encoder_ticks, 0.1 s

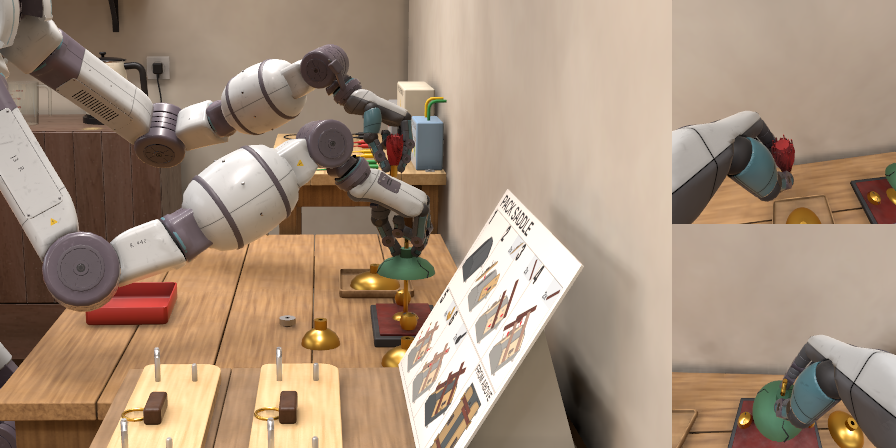R joints 49 18 -13 99 16 -76 49, 828 -194 155, 17 37 -91, 91 -41 0, 4, tips 21 41 152, 24 76 155, 9 55 79. L joints 68 29 -34 95 39 -73 48, 857 113 254, 4 -40 -91, -100 -9 -1, 0, tips 22 -45 152, 24 -74 154, 9 -56 79. Torso joints 467. Base. Camera 492 -1942 590, 12 97 -22, 99 -12 0
2607,2257,1895,3176,2225,1183,2606,4,21,41,152,24,76,155,9,55,79,2821,2378,1665,3127,2495,1222,2591,0,22,-45,152,24,-74,154,9,-56,79,467,0,0,2048

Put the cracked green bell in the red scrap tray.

2627,2259,1898,3193,2234,1146,2606,0,23,53,149,26,62,150,9,55,79,2820,2378,1665,3127,2495,1222,2591,0,26,-66,145,27,-55,147,9,-56,78,467,0,0,2048
